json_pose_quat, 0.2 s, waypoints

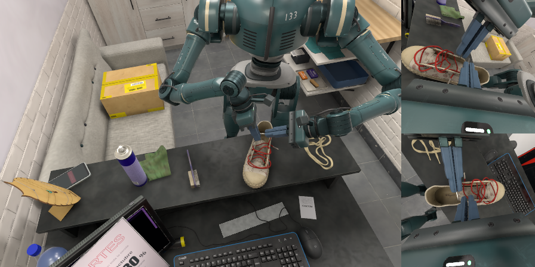R 431 -6 110, 18 41 -89, 98 2 21, 5. L 412 34 106, -9 -87 -48, -98 -1 21, 1. Base. Camera 951 -30 785, -59 -19 -79, -20 98 -9
{"right": {"position": [0.431, -0.006, 0.110], "rotation": [0.075, -0.667, -0.709, -0.217], "gripper": 0.005}, "left": {"position": [0.412, 0.034, 0.106], "rotation": [0.416, 0.650, -0.565, 0.291], "gripper": 0.001}, "base": [0.000, 0.000, 0.000]}

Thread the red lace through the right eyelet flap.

{"right": {"position": [0.432, 0.000, 0.111], "rotation": [0.106, -0.703, -0.685, -0.160], "gripper": 0.007}, "left": {"gripper": 0.000}}
